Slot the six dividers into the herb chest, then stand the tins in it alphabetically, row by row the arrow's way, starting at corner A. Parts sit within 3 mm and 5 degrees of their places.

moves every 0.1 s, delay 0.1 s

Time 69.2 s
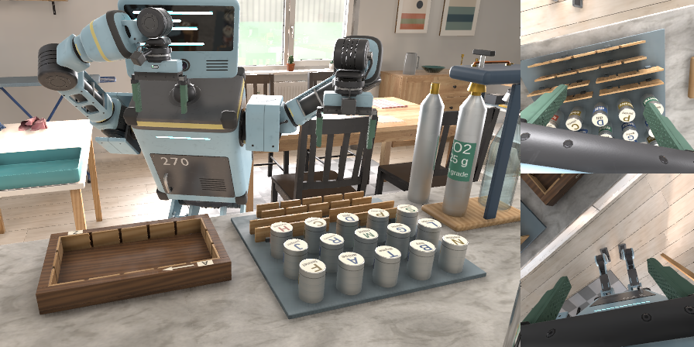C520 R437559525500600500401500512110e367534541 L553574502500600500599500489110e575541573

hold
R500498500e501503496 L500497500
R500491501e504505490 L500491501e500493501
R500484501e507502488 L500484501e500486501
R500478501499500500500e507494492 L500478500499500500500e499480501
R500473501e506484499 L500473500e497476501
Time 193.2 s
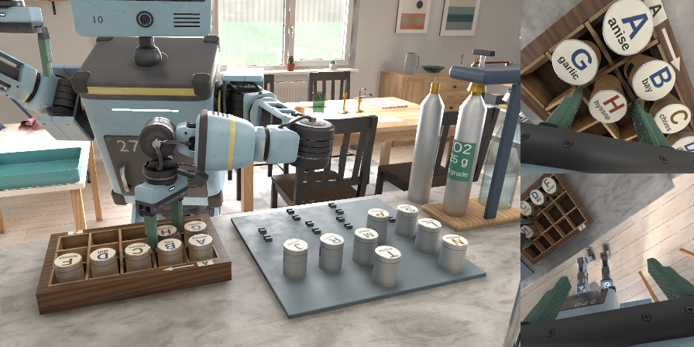C520 R376530475500600500400500504110e314512501 L452607450500600499455499411069e527560468

L525475496500495500500
L539485493500494500500
L549495491501494500500e536496523
L553501490501493500500e538498527
L554502489500493500500
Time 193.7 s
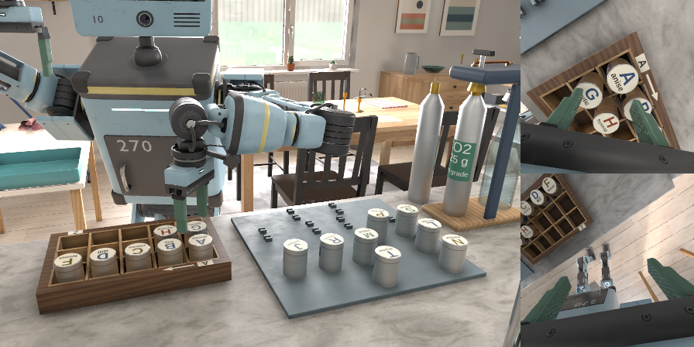C520 R376530475500600500400500504110e314512501 L470600446500600500464500407069e539557474

L554502490500494499500
L554502490500494499500
L554503490500493500500
L554502489500493500500
L551501490500494500500e517497523
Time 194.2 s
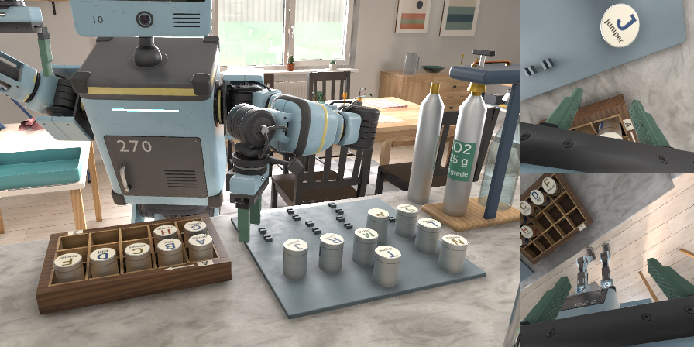C520 R376530475500600500400500504110e314512501 L500601440500600500476500403069e556558490

L546501492500494500500
L535501494500495499500
L523501496500497499500
L512501497
L505500498
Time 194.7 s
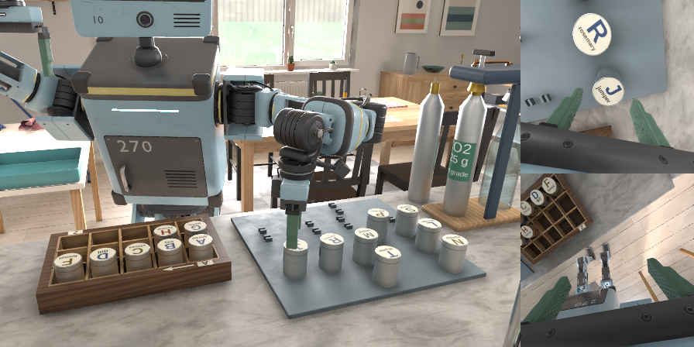C520 R376530475500600500400500504110e314512501 L519602437500600500484500401069e563558499

hold
hold
hold
L499506501
L499512501
L499518501
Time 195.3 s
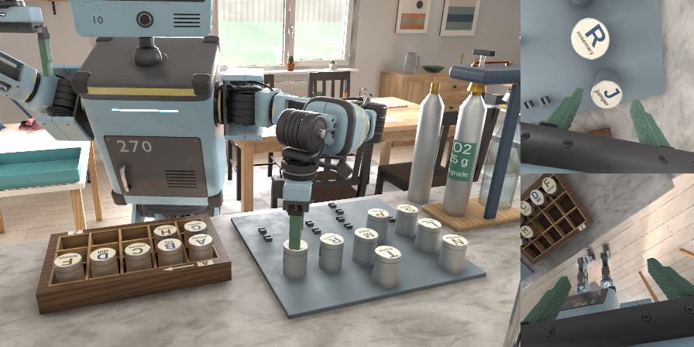C520 R376530475500600500400500504110e314512501 L520602436500600500484500401069e563558499

L500520500
L500517500
L500511500
L500505500
hold
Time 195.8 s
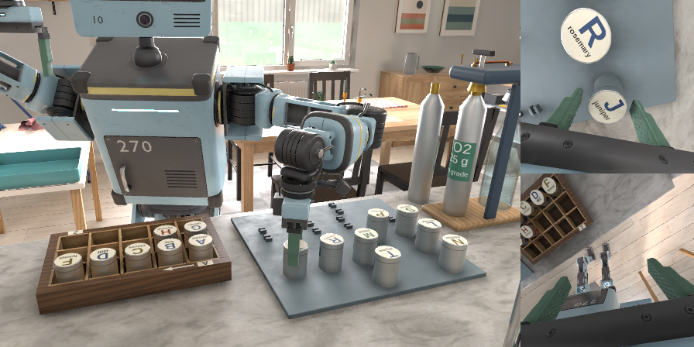C520 R376530475500600500400500504110e314512501 L520611437500600500484500401069e563561500

hold
L500500500500499501470
hold
L500500500500500500500
hold
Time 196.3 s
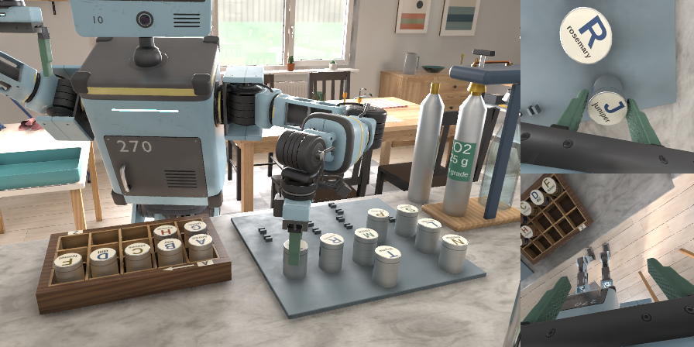C520 R376530475500600500400500504110e314512501 L520612437500600500485500401047e563561500

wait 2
L500499500
L500492500500500500490
L499482500
L496467500500502500500e498487496
L492457501500504500500
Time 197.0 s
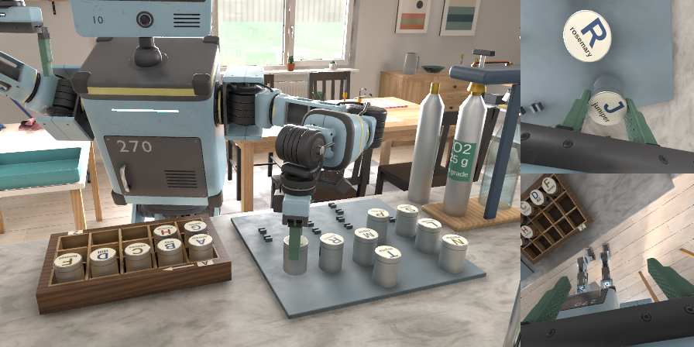C520 R376530475500600500400500504110e314512501 L520608437500600500484500401047e563560500

L478459502500506500500
L463469503500506500500
L452482504500506499500
L447494505500506500500
L446500505500505500500e478496474
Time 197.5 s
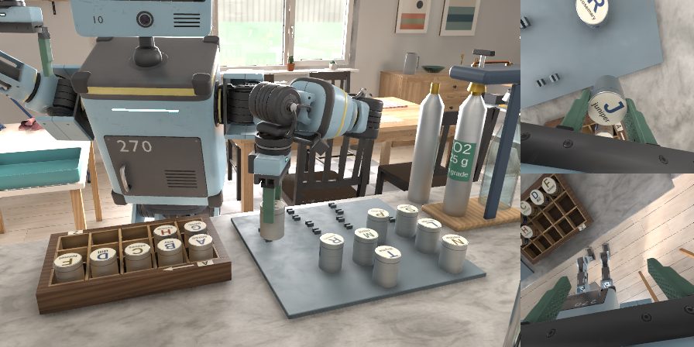C520 R376530475500600500400500504110e314512501 L505590438500600500475500403047e557554491

L446501505500504500500e474495473
L446501505500505500500e470497472
L446502505500505501500e468498473
L446503505500505501500e466499474
L446501505500505500500e461499474
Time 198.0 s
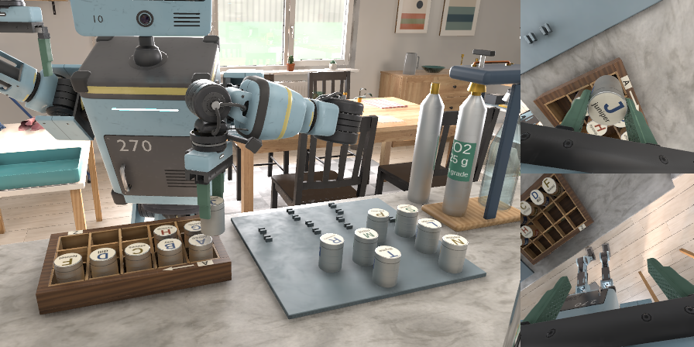C520 R376530475500600500400500504110e314512501 L475590441501600500466500406047e541552476

L446500505500504500500e458497476
L447501505500504500500e457496479
L452501505500504501500
L459501504500504501500
L471501502
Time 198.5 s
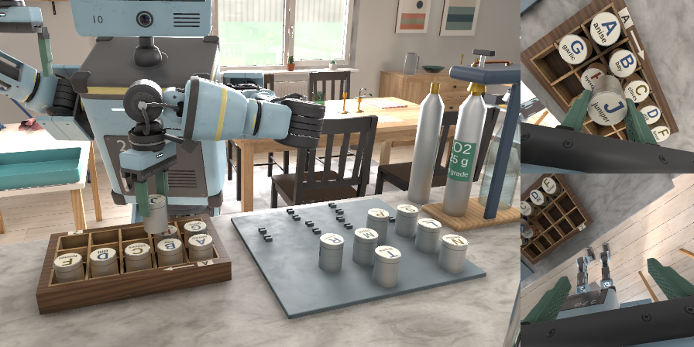C520 R376530475500600500400500504110e314512501 L444591445501600500458500409047e516551464

L483501502500502500500
L492500501
hold
hold
hold
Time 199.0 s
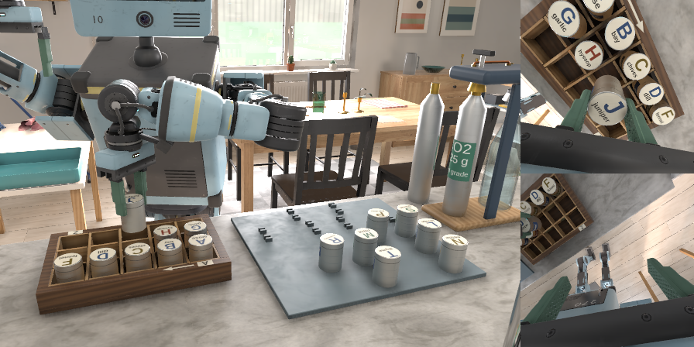C520 R376530475500600500400500504110e314512501 L438591445501600500455500411047e511551462

L501508500
L501517500
L501527500
L501533500
L500533500e503515501
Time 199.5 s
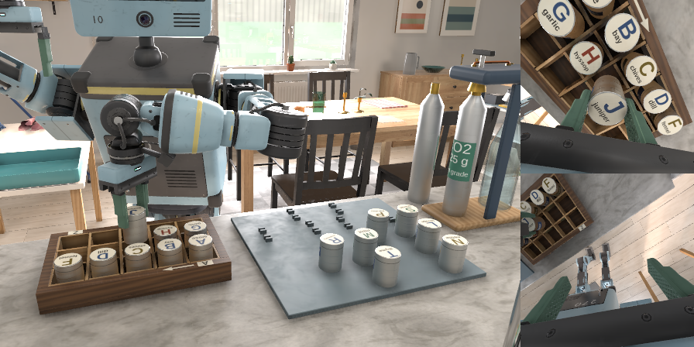C520 R376530475500600500400500504110e314512501 L438600445501600500455500411047e512555462

L500528500e502511501
L500519500
L500512500
hold
hold
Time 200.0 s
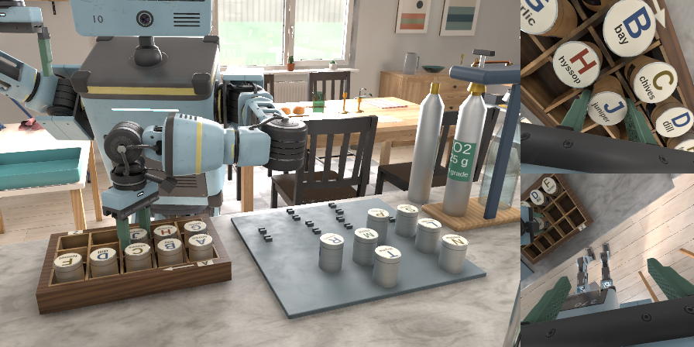C520 R376530475500600500400500504110e314512501 L438612445501600500455500411047e513561463

hold
L500500500500499500512
hold
hold
hold
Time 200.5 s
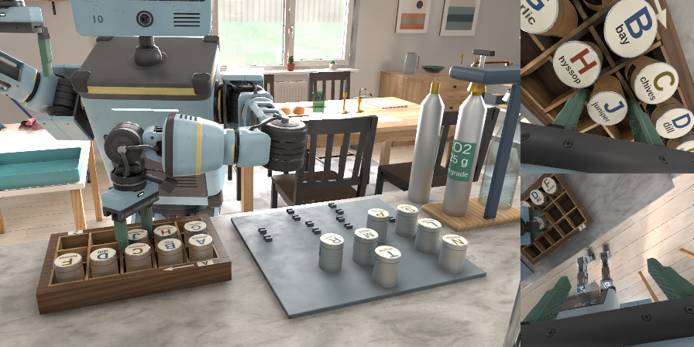C520 R376530475500600500400500504110e314512501 L438612445501600500456500410059e513561463

L500491500500500500510
L500476500
L508470501
L523475503500501500500
L538485504
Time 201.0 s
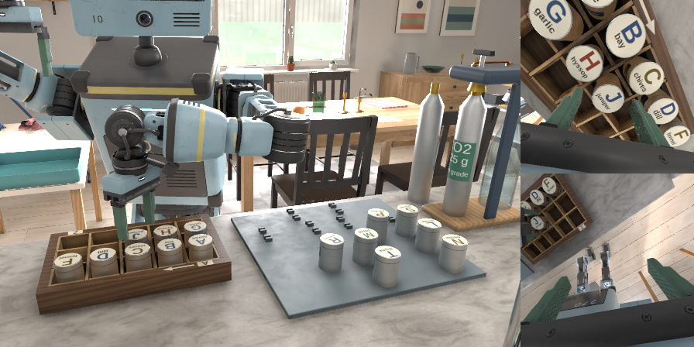C520 R376530475501600500400500504110e314512501 L442601446501600499456500410069e517557464

L548494505e544497518
L553500506e548499523
L553501506
L552501507500501500500
L552501507
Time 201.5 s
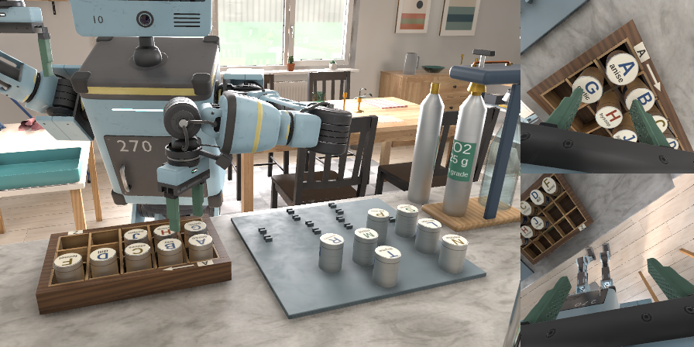C520 R376530475500600500400500504110e314512501 L470600449500600499455499411069e541557476

L553501506
L553501506
L553501506e532499538
L552500506500501499500e529497539
L552500507e526498540
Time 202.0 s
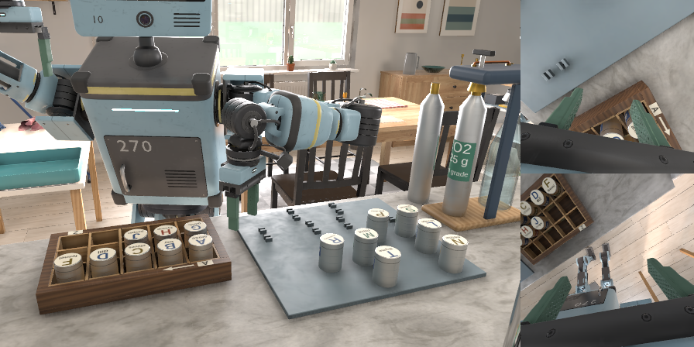C520 R376530475500600500400500504110e314512501 L496600451500600500454499411069e558558492

L552501507e523498541
L553501506
L553501506
L552502506
L552500506500501500500
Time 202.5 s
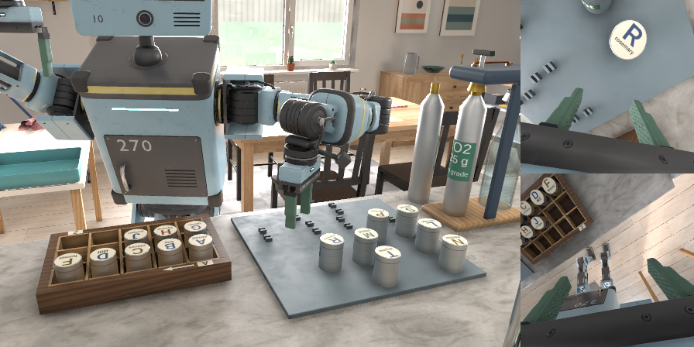C520 R376530475500600500400500504110e314512501 L525601455500600500454500411069e570557514

L553500506
L553501506
L552501506
L552501506
L552501506500501499500
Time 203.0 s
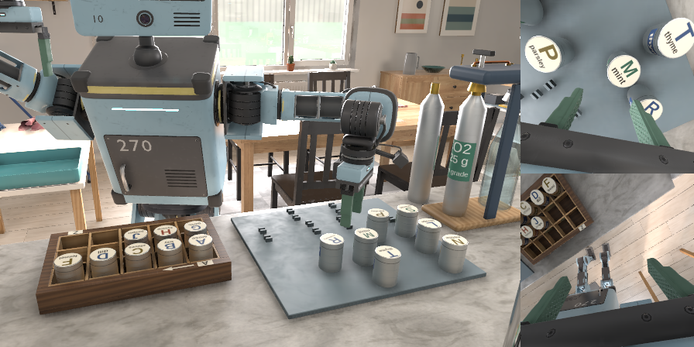C520 R376530475500600500400500504110e314512501 L554601458499600500453499412069e574556530

L553501506
L553501506
L552500506
L548500506
L543501505
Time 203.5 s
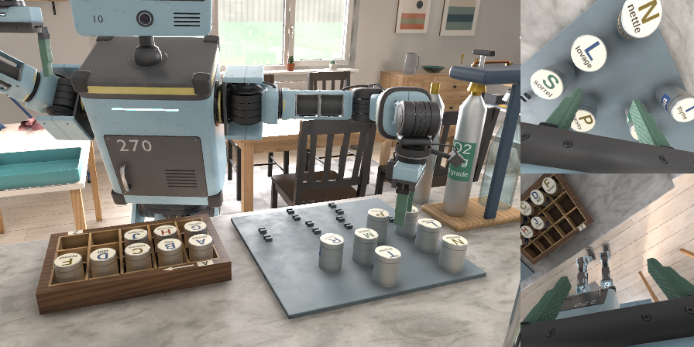C520 R376530475500600500400500504110e314512501 L585602461500600500452500412069e575555537

L534501504
L522501503
L511500501
hold
L500500500500501500500
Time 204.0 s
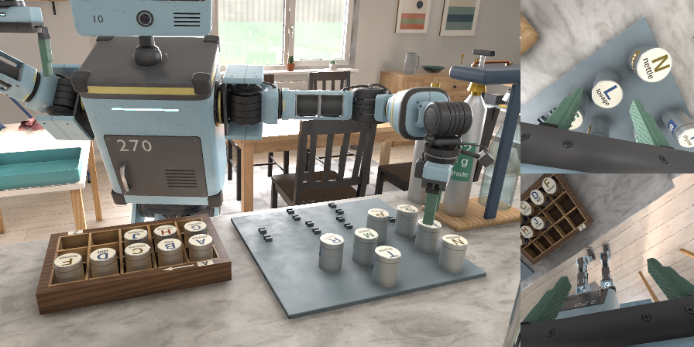C520 R376530475500600500400500504110e314512501 L596602462500600500452500412069e575556536

L500500500
hold
hold
L500505500
L500511500500499499500
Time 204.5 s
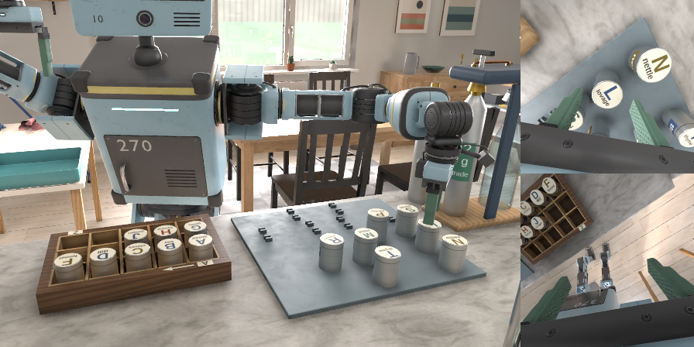C520 R376530475500600500400500504110e314512501 L596602462500600500451500413069e575556536

L500518500
L500521500
L500517500
L500511500
hold
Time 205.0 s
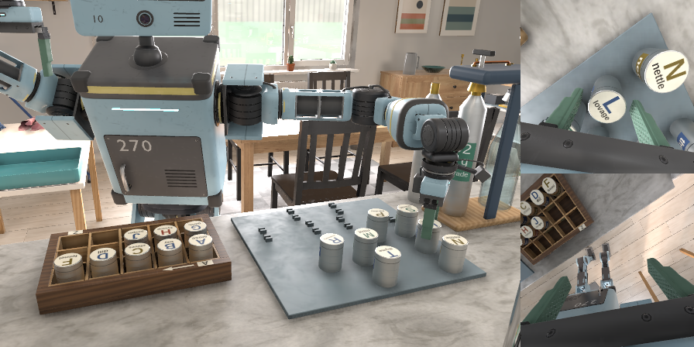C520 R376530475500600500400500504110e314512501 L596611462501600500452500412069e575556536

hold
hold
L500500500500500500470
hold
hold
hold
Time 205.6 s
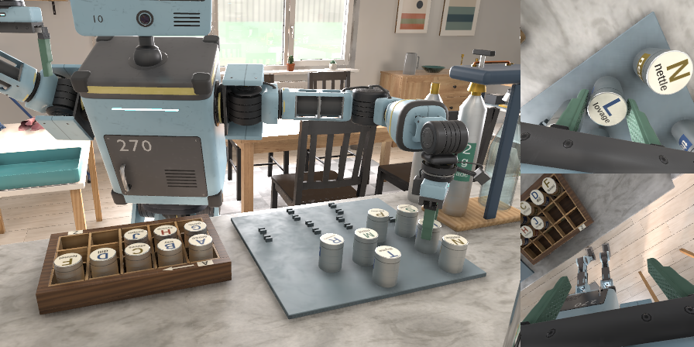C520 R376530475500600500400500504110e314512501 L596612462501600500452500412047e575556536

hold
hold
L500496500
L500488500
L498475499
L495462499
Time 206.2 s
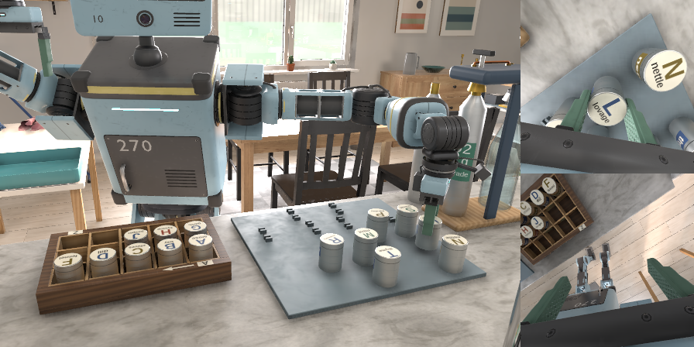C520 R376530475500600500400500504110e314512501 L596606462501600500452500412047e575556536

L486457498
L472461496
L460473494
L452487493
L448497493500499501500
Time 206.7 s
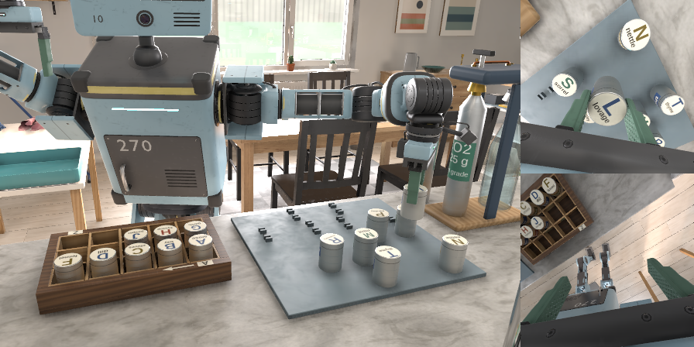C520 R376530475500600500400500504110e314512501 L582590460501600500452500412047e575555535

L447500493
L447501492
L447501492
L447501492
L447501493500499500500e496501476
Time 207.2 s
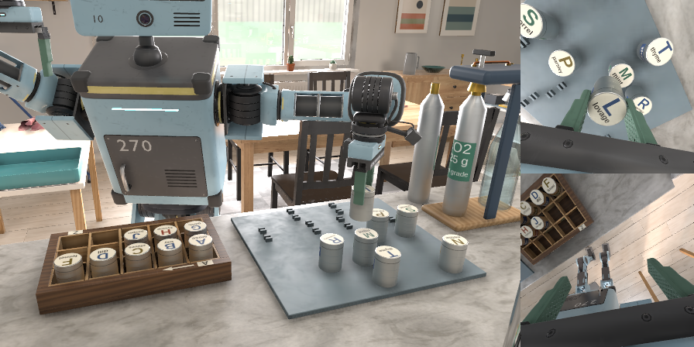C520 R376530475500600500400500504110e314512501 L553589457501600500453500412047e574556529

L447501493e494501474
L447501492e492501470
L447502492
L447500492
L447500493
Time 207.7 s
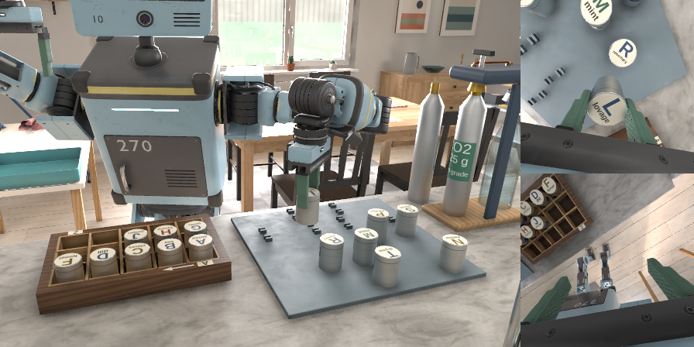C520 R376530475500600500400500504110e314512501 L524590453501600499454500411047e570557513

L447501493
L447501492500499501500
L447501492e473498461
L447501492e471491463
L447500493e469489465
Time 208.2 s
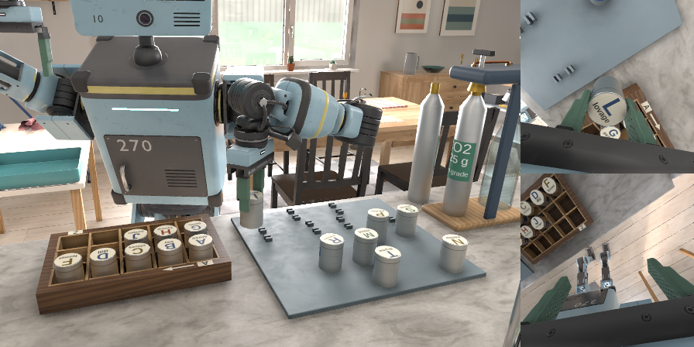C520 R376530475500600500400500504110e314512501 L495590449501600500454500411047e557558492

L447500493e465493465
L447500492e463494467
L447501492e462487471
L448500493e460486474
L447500493500499501500e458493476
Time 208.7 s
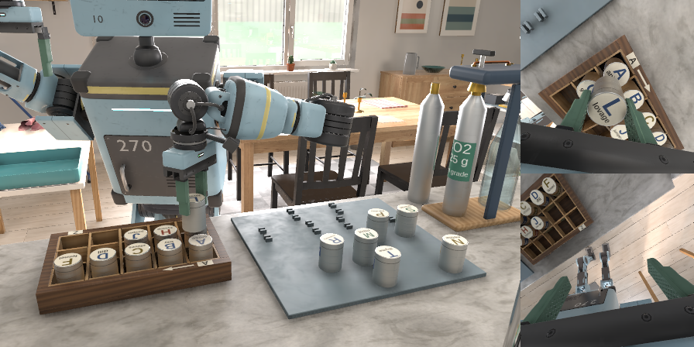C520 R376530475500600500400500504110e314512501 L463591445501600499454500411047e533551471

L447502493e453498477
L447501492e453496481
L447500492
L451500493
L456501494500500500500
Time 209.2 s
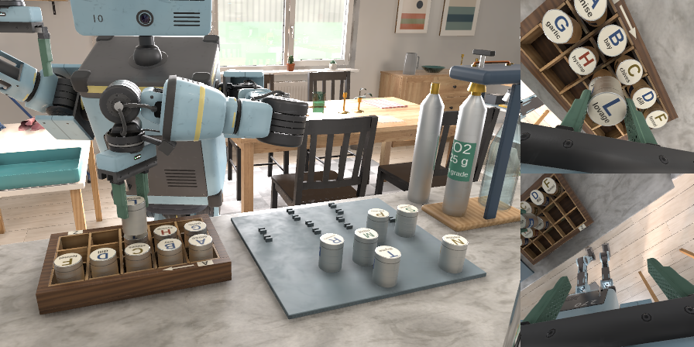C520 R376530475500600500400500504110e314512501 L437591442501600500455500411047e512549463

L466501496
L478500497
L489500498
hold
hold
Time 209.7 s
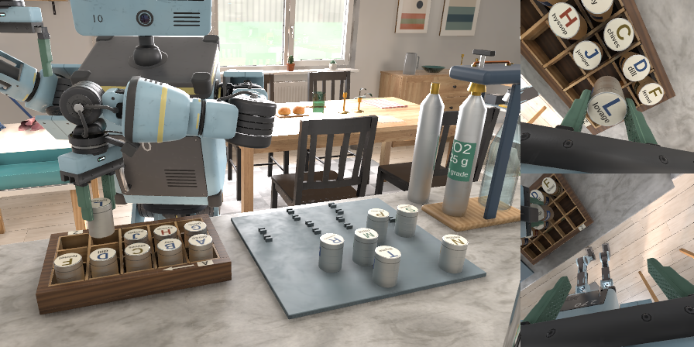C520 R376530475500600500400500504110e314512501 L423591440501600500455500411047e496549460

hold
L500507501
L500517501500499500500
L500527501e502512499
L500533500e502514499
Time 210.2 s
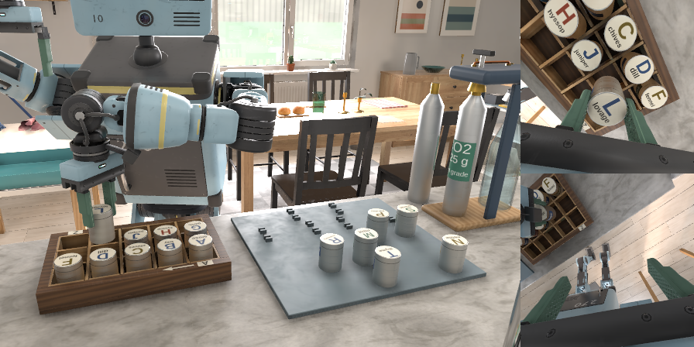C520 R376530475500600500400500504110e314512501 L423596440501600500456500410047e496551460

L500533500
L500528500
L500519500
L500511501
L500504501
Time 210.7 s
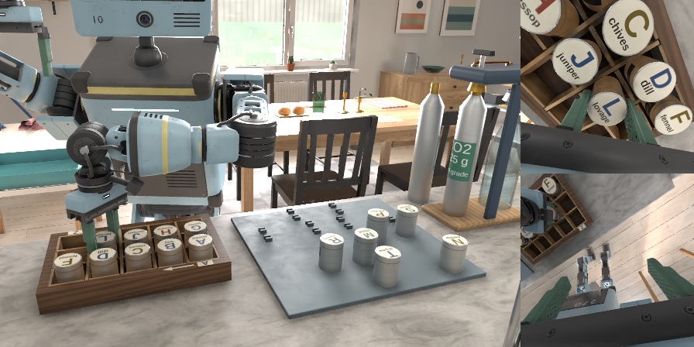C520 R376530475500600500400500504110e314512501 L423611440501600500456500410047e497559460

L500501500
hold
hold
L500500500500500500512
hold
hold
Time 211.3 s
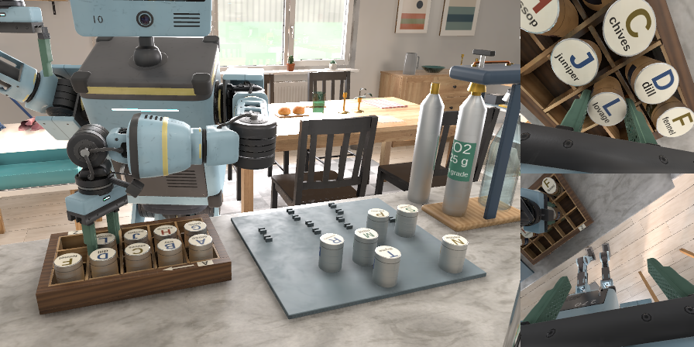C520 R376530475500600500400500504110e314512501 L423612440501600500456500410053e497559460

hold
L500497500500500500510
L500484500
L502472500
L515471501
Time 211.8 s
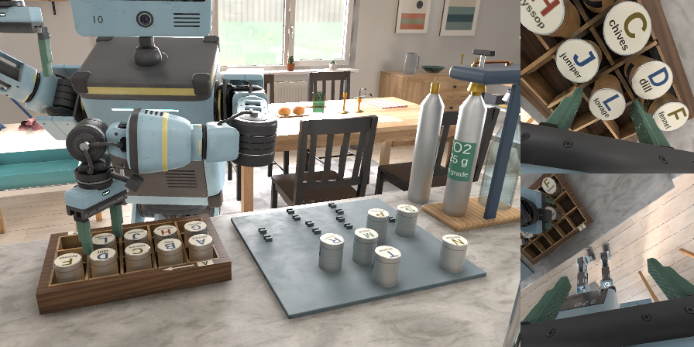C520 R376530475500600500400500504110e314512501 L423605440501600499456500410069e497556460

L531479503e531488505
L544490503e542493508
L551497504
L553501504
L553501504500499500500
